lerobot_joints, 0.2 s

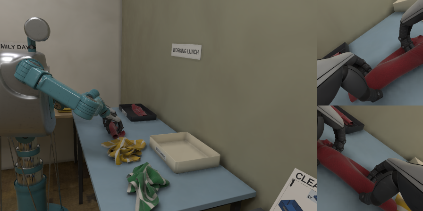R joints 65 33 -90 108 24 -68 90, 478 -72 17, 0 17 -99, 100 0 0, 35, tips 15 21 124, 21 70 125, 4 71 125. L joints 28 15 -41 106 7 -79 48, 486 62 17, 0 -18 -98, -100 0 0, 46, tips 16 -14 125, 21 -75 126, 4 -74 126. Torso joints 344. Base. Camera 165 -1489 551, 38 89 -24, 92 -38 5
{"right_j1.pos": 65.3, "right_j2.pos": 33.1, "right_j3.pos": -90.1, "right_j4.pos": 107.7, "right_j5.pos": 23.9, "right_j6.pos": -67.8, "right_j7.pos": 89.7, "right_grip.pos": 36, "right_thumb_x.pos": 15.3, "right_thumb_y.pos": 20.9, "right_thumb_z.pos": 124.1, "right_index_x.pos": 20.9, "right_index_y.pos": 70.4, "right_index_z.pos": 125.0, "right_middle_x.pos": 4.2, "right_middle_y.pos": 70.5, "right_middle_z.pos": 125.1, "left_j1.pos": 27.9, "left_j2.pos": 14.6, "left_j3.pos": -40.9, "left_j4.pos": 105.5, "left_j5.pos": 6.7, "left_j6.pos": -79.1, "left_j7.pos": 48.4, "left_grip.pos": 48, "left_thumb_x.pos": 15.6, "left_thumb_y.pos": -13.8, "left_thumb_z.pos": 124.8, "left_index_x.pos": 21.0, "left_index_y.pos": -75.4, "left_index_z.pos": 125.7, "left_middle_x.pos": 4.1, "left_middle_y.pos": -73.9, "left_middle_z.pos": 125.5, "t1.pos": 344.2, "forward.pos": 0.0, "left.pos": 0.0, "turn_left.pos": 0.0}

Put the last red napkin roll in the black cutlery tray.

{"right_j1.pos": 65.3, "right_j2.pos": 33.1, "right_j3.pos": -90.1, "right_j4.pos": 107.6, "right_j5.pos": 24.0, "right_j6.pos": -67.7, "right_j7.pos": 89.6, "right_grip.pos": 28, "right_thumb_x.pos": 15.3, "right_thumb_y.pos": 24.8, "right_thumb_z.pos": 124.1, "right_index_x.pos": 20.9, "right_index_y.pos": 66.4, "right_index_z.pos": 125.0, "right_middle_x.pos": 4.3, "right_middle_y.pos": 65.5, "right_middle_z.pos": 125.1, "left_j1.pos": 27.9, "left_j2.pos": 14.5, "left_j3.pos": -40.9, "left_j4.pos": 105.4, "left_j5.pos": 6.8, "left_j6.pos": -79.0, "left_j7.pos": 48.4, "left_grip.pos": 39, "left_thumb_x.pos": 15.5, "left_thumb_y.pos": -18.2, "left_thumb_z.pos": 124.8, "left_index_x.pos": 21.0, "left_index_y.pos": -69.3, "left_index_z.pos": 125.7, "left_middle_x.pos": 4.1, "left_middle_y.pos": -68.5, "left_middle_z.pos": 125.5, "t1.pos": 344.2, "forward.pos": 0.1, "left.pos": 0.1, "turn_left.pos": 0.0}
